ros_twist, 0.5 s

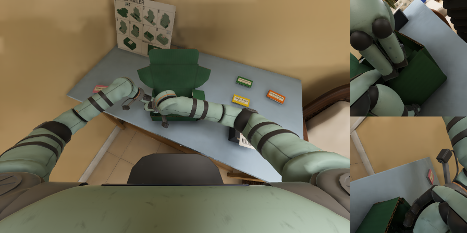R 404 104 814, 28 -10 -95, 25 97 -3, 9, tips 13 6 104, 19 26 77, 5 28 78. L 442 122 767, 0 0 -100, -1 100 0, 7, tips 13 -33 103, 18 -51 105, 3 -53 104. Base. Head 0 57. Camera 124 0 1340, 43 0 -90, 0 -100 0

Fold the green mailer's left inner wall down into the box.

right_twist: {linear: {x: 0.000, y: -0.001, z: -0.002}, angular: {x: 0.00, y: 0.00, z: 0.00}}
right_gripper: {position: 0.011}
right_thumb: {thumb_x: 0.000, thumb_y: 0.000, thumb_z: 0.000}
right_index: {index_x: -0.004, index_y: -0.010, index_z: -0.011}
right_middle: {middle_x: -0.002, middle_y: -0.001, middle_z: -0.010}
left_twist: {linear: {x: 0.002, y: 0.000, z: -0.004}, angular: {x: 0.00, y: 0.00, z: 0.00}}
left_gripper: {position: 0.000}
left_thumb: {thumb_x: 0.000, thumb_y: 0.000, thumb_z: 0.000}
left_index: {index_x: 0.000, index_y: 0.000, index_z: 0.000}
left_middle: {middle_x: 0.000, middle_y: 0.000, middle_z: 0.000}
cmd_vel: {linear: {x: 0.000, y: 0.000}, angular: {z: 0.000}}
head: {pan: 0.00, tilt: 0.00}
